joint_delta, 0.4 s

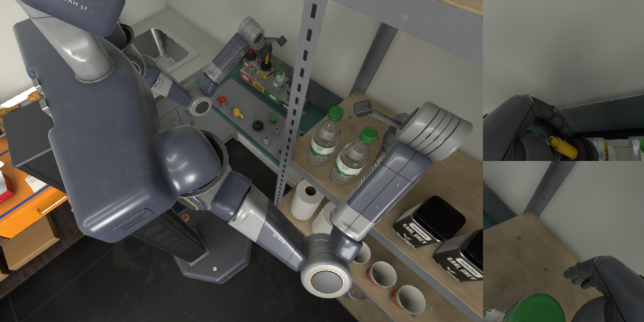R joints 63 69 -42 94 70 -99 -7, 492 -354 1231, 0 0 -100, 94 34 0, 96, tips 15 -12 123, 21 106 124, 4 106 125, -13 107 122, -28 104 102. L joints -1 37 -1 83 -21 -89 33, 597 253 1047, 2 0 -100, -81 -59 -2, 0, tips 8 -59 115, 24 -68 125, 6 -64 127, -10 -40 66, -21 -39 60. Torso joints 716. Base. Camera 59 -432 1744, 23 43 -87, 82 -57 -7

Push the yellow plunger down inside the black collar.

R500501501498501500498500 L522479500512579532387502t507517509i500500500m499512498r500500499l500500500 B500500500
